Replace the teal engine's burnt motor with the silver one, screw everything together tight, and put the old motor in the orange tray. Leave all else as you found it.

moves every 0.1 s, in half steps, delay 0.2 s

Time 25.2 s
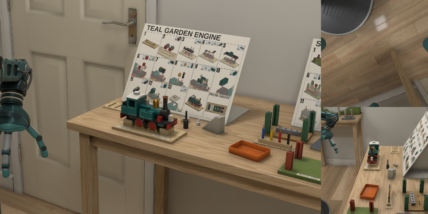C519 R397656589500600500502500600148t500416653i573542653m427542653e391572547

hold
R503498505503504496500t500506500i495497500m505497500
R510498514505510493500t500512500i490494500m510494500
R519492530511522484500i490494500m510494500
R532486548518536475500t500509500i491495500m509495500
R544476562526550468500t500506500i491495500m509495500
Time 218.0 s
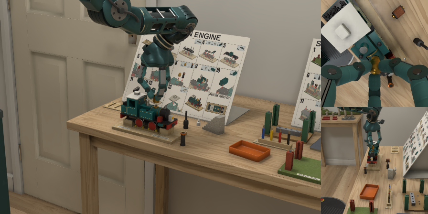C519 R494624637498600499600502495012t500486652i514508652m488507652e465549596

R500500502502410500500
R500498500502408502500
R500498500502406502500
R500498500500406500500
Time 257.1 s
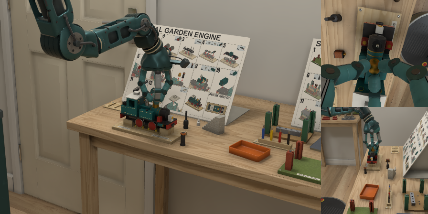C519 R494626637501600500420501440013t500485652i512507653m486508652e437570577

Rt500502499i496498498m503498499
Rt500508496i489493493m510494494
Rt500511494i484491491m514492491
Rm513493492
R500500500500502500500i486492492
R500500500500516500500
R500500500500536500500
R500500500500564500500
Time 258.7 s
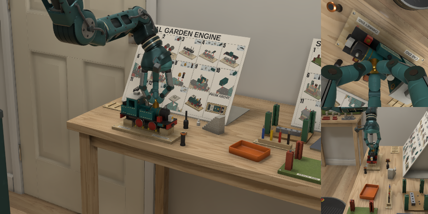C519 R494627637500600500422500563009t500487651i511506652m488507651e444562594

R500500498500602502500
R500500498500602502500
R500500500500602500500
R500500500500602500500
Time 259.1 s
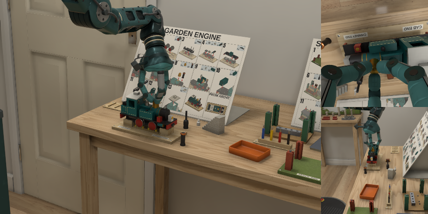C519 R494627637500600500483500599009t500487651i511506652m488507651e454552603

R500500500500602500500
R500500498500602500500
R500500500500602500500
R500500500502602500500
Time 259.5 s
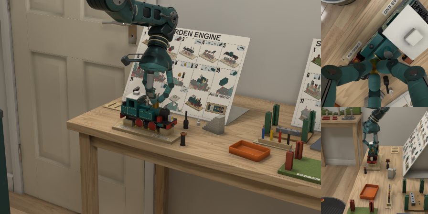C519 R494627637501600499553500585009t500487651i511506652m488507651e463543607

R500500500502602500500
R498500500502602500500
R498502500502602500500
R500502500502602498500
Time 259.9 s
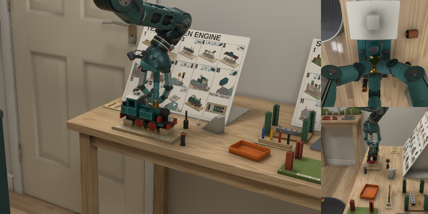C519 R494627637500600499596500529009t500487651i511506652m488507651e466546600

R498500502500600498500
R498500502500602500500
R500502502502602500500
R500502502502602498500t500510495i485491490m514492491
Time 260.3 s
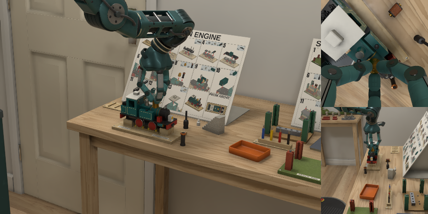C519 R494626637500600499591499459008t500488651i511506652m489507651e460556590

R498504500500602498500t500503499i490494494m508496496
R498506500500602498500t500497502i495497497m504498498
R498506502500602498500
R498506502500604498500
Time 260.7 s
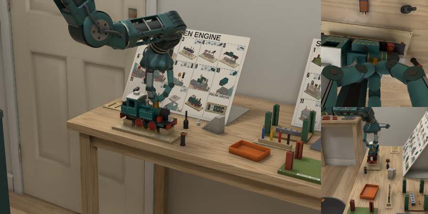C519 R495626637499600499542499409005t500491650i509505651m490506651e451564581

R498506502500602498500m505498498
R498506500501602496500i496498498m504499498
R498506502501596496500t500502499
R499506504501562496500m503498499
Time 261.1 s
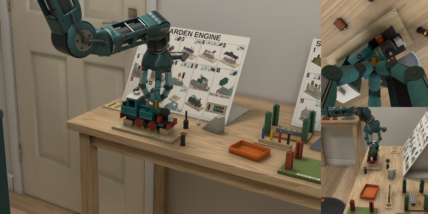C519 R495626637499600499471499404006t500488651i509505651m490506650e441569577

R499506504500526498500
R500506502
hold
R502502502500500500500
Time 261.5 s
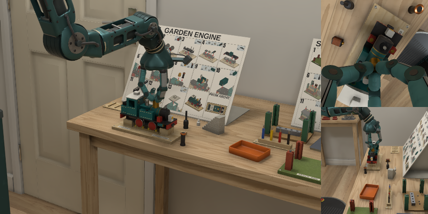C519 R495626637499600500445500416006t500489650i510506651m490506650e439569576

hold
hold
R500502502
R500500500500500500500
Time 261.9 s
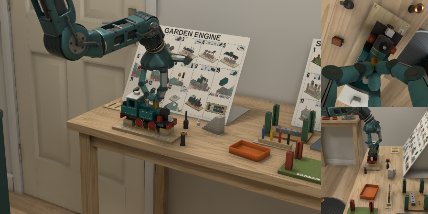C519 R495626638499600500445500417005t500489650i510506651m490506651e439569576

hold
hold
hold
R500500500500500500500
hold
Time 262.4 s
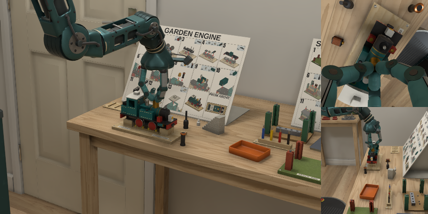C519 R495626637498600500445499417005t500490650i510505651m490506651e439569576

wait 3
Ri498499499m502499499
Rt500500501i499500500m501500500
Rt500499500i501500500m499500500
Rt500498500i502501500m498501500
Rt500497500i503501500m497502500
Rt500496500i503502500m497502500
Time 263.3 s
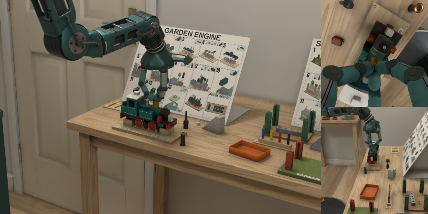C519 R495625637498600500445499417006t500489650i510506651m490506651e439569576

Rt500491501i509505501m492505501
Rt500490501i509505501m491505501
Rt500491501i508505501
Rt500495501i505503501m495503501
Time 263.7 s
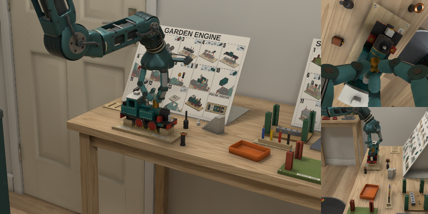C519 R495626637498600500445499417022t500481651i517510651m483510651e439569576

Rt500497501
hold
R500496500498498498500
R502488498499496496500
R508484491499492496500
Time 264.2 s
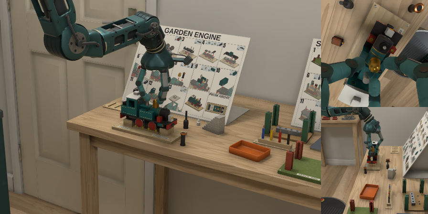C519 R495626637498600500445499417033t500475652i521512652m478512652e439569576

R518490477500486498500
R533502461500476500500
R548518445500466502500
R559530437500456500500
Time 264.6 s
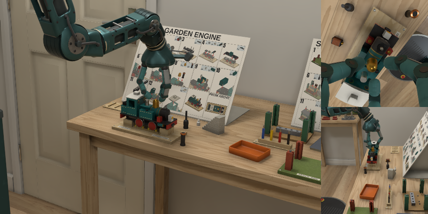C519 R497623634501600500451500413033t500475652i521512652m478513652e440569574

R562540433500448500500
R559546439500446500500
R547550449500452500500
R533550463500464500500
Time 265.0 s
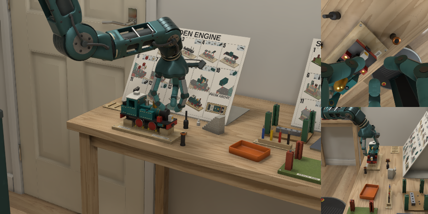C519 R509630622500600500482500402033t500475652i521512652m478513652e450567573

R517542481500480498500
R507530493
hold
hold
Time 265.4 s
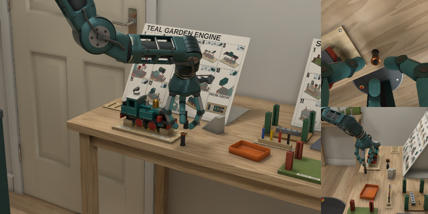C519 R515639615500600500503500400033t500475652i521512652m478513652e457564573

hold
hold
R498516502
R498530502
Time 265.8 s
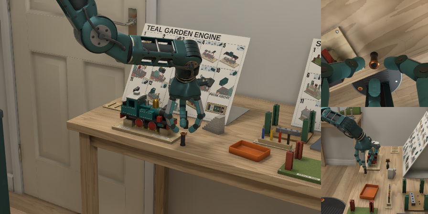C519 R515640615501600500503500400033t500475652i521512652m478513652e457564573

R500534502
R502528500
R500518500
R500508500500500500500
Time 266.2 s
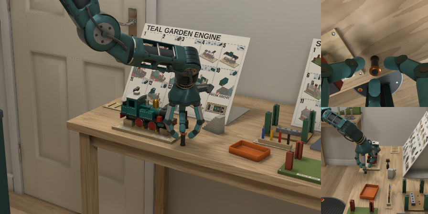C519 R515647616500600500503500400033t500475652i521512652m478513652e460562574

hold
hold
Rt500503500i498499500m502499500
Rt500505500i496498500m504498500
Rt500505500
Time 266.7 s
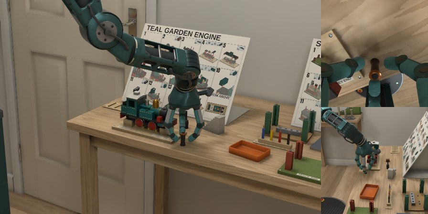C519 R515648616501600500503500400033t500475652i521512652m478513652e460562574

Rt500505500i496498500m504498500
Rt500505500i496498500m504498500
Rt500505500i496498500m504498500
Rt500505500i496498500m504498500
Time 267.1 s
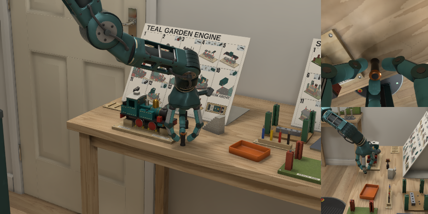C519 R515648616500600500503500400023t500481652i518510652m482510652e460562574

Rt500505500i496497500m504498500
Rt500505500i496497500m504498500
Rt500505500i496497500m504498500
Rt500500499i499500500m504497500
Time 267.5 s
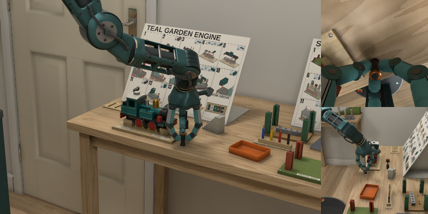C519 R515648616500600500503500400012t500487653i513508653m487508652e460562574

Rt500504498i495497497m505497497
Rt500508495i489494493m510495494
hold
hold
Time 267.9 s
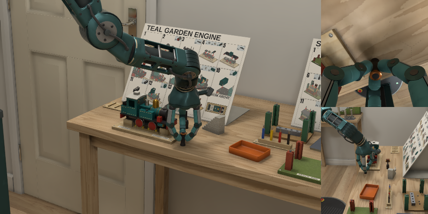C519 R515648616500600500503500400010t500488652i512507653m488507653e460562574

R500498500t500507497
Ri491494495
hold
hold
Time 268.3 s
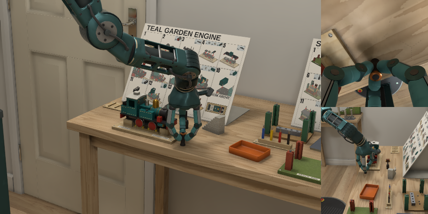C519 R515647616500600500503500400008t500489652i512507652m488507652e460562574

R500482502500498500500
R497462504500492502500
R489446514500474502500
R482440525500454502500
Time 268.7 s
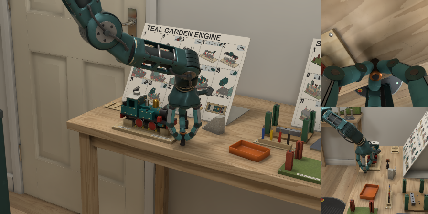C519 R515645616500600500504500400008t500489652i512507652m488507652e459562574

R474442536500432500500t500509496i489493494m511494494
R468444545500416502500t500510495i487492493m512493493
R465444551500408502500i487492492m513493492
R463444551499406504500
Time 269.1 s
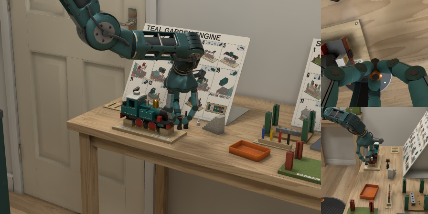C519 R510634621500600500540500408008t500489652i512507652m488507652e460561578

R466452545499414504500i487492492
R471460538499426504500
R480480525500440502500
R487498514500448502500t500505497
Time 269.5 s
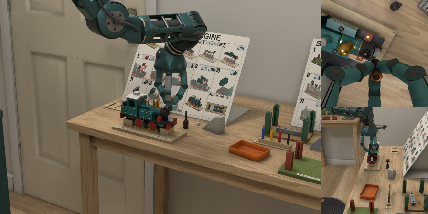C519 R503623631499600499586500449007t500492651i511507652m488507652e465555587

R495508503500440502500t500503498i488493493m513493493
R502506500500426502500t500501500i490495495m511495495
R502504500500414502500t500501500i489494494m512494494
R500500502502408502500t500503499i486493492m515493492
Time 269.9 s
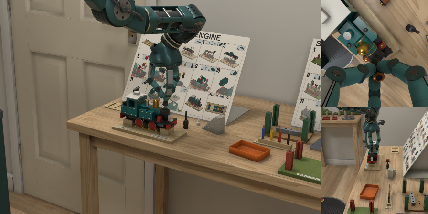C519 R501623633499600499599501489006t500493650i512507652m487507652e469548594

R498498502502406502500t500504498i485493491m517492490
R498498500500406502500i484493491m517492490
R498500500500406500500i485494492m516493491
R500500500502404500500i485494492m516493491
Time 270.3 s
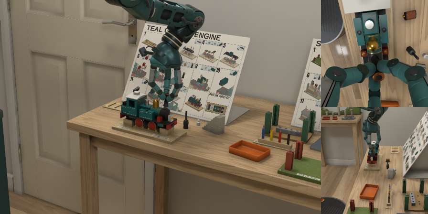C519 R501623633499600499586502552006t500493650i511507652m487507652e472537604

R498500500502404502500i485494492m516493491
R500498500500406500500i485495492m516494491
R498500500500406500500t500503499i484495492m516494491
R498502500500406500500i484495492m517494491
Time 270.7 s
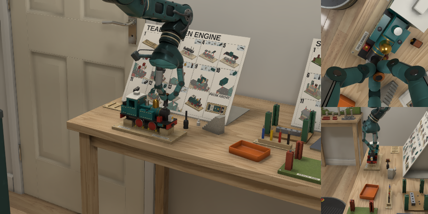C519 R501623633498600499534501594006t500493650i512507652m487507652e465543605

R500500500502410500500i484495492m517494491
R500500498500416500500i484495492m517494491
R498500498500434500500i484496492m517494491
R498500500500456500500t500502498i484496491m517494490
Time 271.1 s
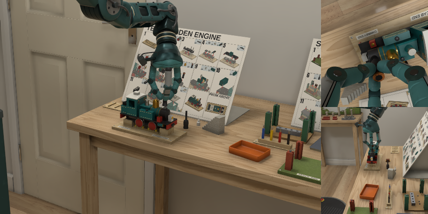C519 R502623633499600499471500596006t500493651i512507652m487507652e455554600

R500500500500478500500i483496491m517495490
Rt500502499i483496491m517495490
Rt500500501i485497493m515496492
Rt500499501i487498494m513497494
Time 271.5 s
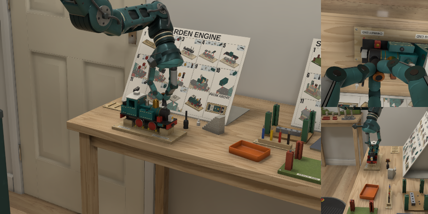C519 R501623633499600498445501584006t500493650i511507652m487507652e452557597

Ri487498494m513497494
R500504498502500498500i487498494m513497494
R501508496i486497494m514496493
R501510496502500498500i486497494m514496493
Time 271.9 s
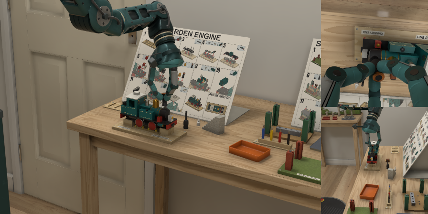C519 R501623633499600498445501584007t500492651i512507652m487507652e452557597

R500508498502502498500i487497494m514496493
R500506500502516500500i487498494m514496494
R500504502500536500500i486497493m515496493
R499504504500564500500t500502499i485497493m516495492
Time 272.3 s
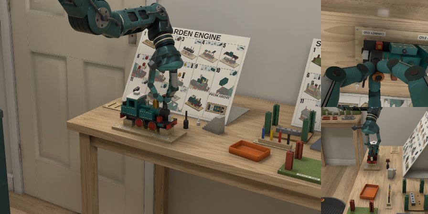C519 R502624632500600500446500584007t500492651i511507652m487507652e452557596

R499504504500586500500t500503499i484496492m518494491
R500504502500598502500i484497492m518494491
R498504502500600502500i484497492m518495491
R498504502500600502500i484497492m518495491
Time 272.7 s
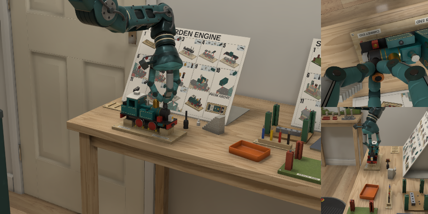C519 R502624633501600501491499600007t500492651i511506652m487507652e459549602

R498504502500600502500i484497493m518495491
R498504500500602502500t500502499i484497493m518495491
R498504498500602502500i484497492m518495491
R500504498500602502500t500501499i483497492m518495491
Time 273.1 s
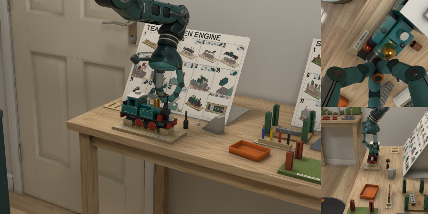C519 R501624633501600501557499582006t500493651i511506652m487507652e469539605

R503504496500600502500i483497492m518495491
R503504494500600502500i483497492m518495491
R503504494502602502500i483497492m518495491
R503504496502602500500i483497492m518495491
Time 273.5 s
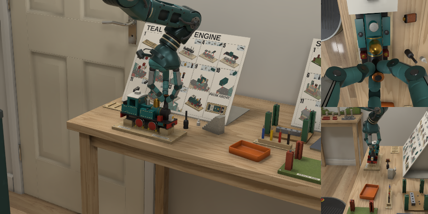C519 R501625634501600500597499526007t500492651i511507652m488507652e470545598

R505504497500602500500i483497492m518495491
R505504497500600500500i483497492m518495491
R505504497502600500500i483497492m518495491
R505504497502602500500i483497492m518495491
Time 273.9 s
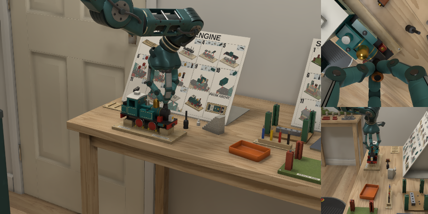C519 R501625634501600499590499457007t500492651i511506652m487507652e463556587

R505502495502602500500i483497492m518495491
R503502494500602500500i484497492m518495491
R503504494500600500500i484497492m518495491
R503504496500600500500i484497492m519495490
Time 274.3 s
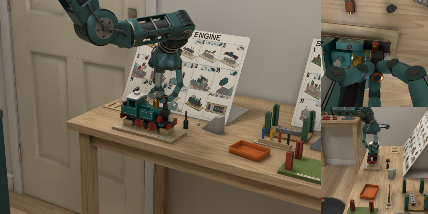C519 R501625634500600500541500409007t500492651i511506652m487507652e453564580

R503504496502600498500t499502499i484497492m519495490
R500504498500602498500i484497492m519495490
R500504498500594498500t499501499i484497492m519495490
R500504502502562498500t499501499i484497492m519495490
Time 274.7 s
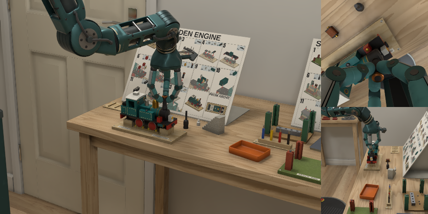C519 R502625633500600500472500404007t500492651i511506651m487507652e444568576

Rt499501499i484497492m518495490
Ri483497493m518495491
Ri483497492m518495491
R500500500i483497492m518495491
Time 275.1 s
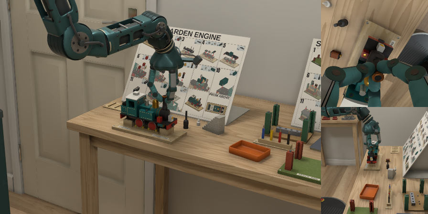C519 R502625633501600500440501420007t500492651i511507652m488507651e441569576

Rt499501500i483497492m518495491
Rt499501500i483497492m518495491
Ri483497492m518495491
R500500500i483497492m518495491
Ri483497492m518495491
Ri483497492m518495491
Ri483497492m518495491
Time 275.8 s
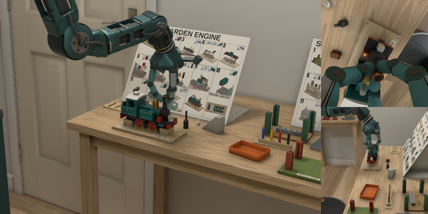C519 R502624633501600500440501420007t500492651i512507652m487507652e441569576

Rt499501499i485495492m517494491
R498502500t500501500i492499497m509498497
R496504499500498500500t500499500i500500501m500500501
R496504499500492502500i501500500m499500500
R496504499500484502500t500498500i501501500m499501500
R496504499498458500500t500497500i501501499m498501499
R496502499498426500500t500496500i502501499m497502499
R498500498500406500500t500497500i502501499m498501500
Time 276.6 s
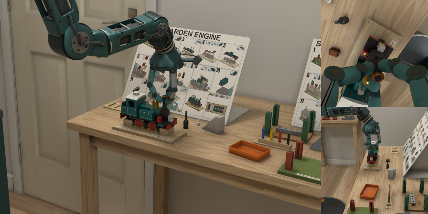C519 R501625633500600500452500412012t500490651i514508652m486508652e442569576

R500498498502398502500t500498500m500500501
R502498498502396502500m501499500
R502498500500396500500i499500500
R502500500500398500500
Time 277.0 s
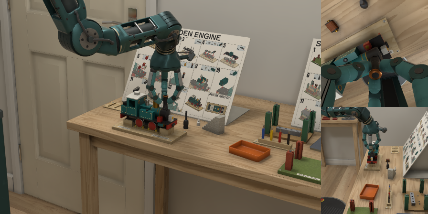C519 R501625633500600499519500402017t500486652i516509651m484509652e450565578

R502500500500398500500t500501500
R502498500500398502500t500498500
R500498502500396502500i500500501
R500498500500398502500t500497501i501500501m499500501
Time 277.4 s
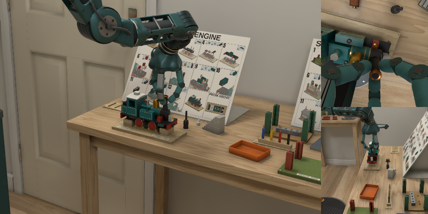C519 R501625633501600500580499440015t500486652i515508651m485508652e461558585

R500500500500398500500t500498501
R500500502500398500500t500498501
R500498502500396500500
R500498502500396502500
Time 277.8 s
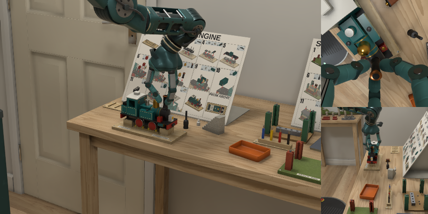C519 R501625633500600500600500508018t500483652i515509652m484509653e469547595

R498498502500398502500
R498498502500398500500
R498500500500398500500
R498500500498396500500
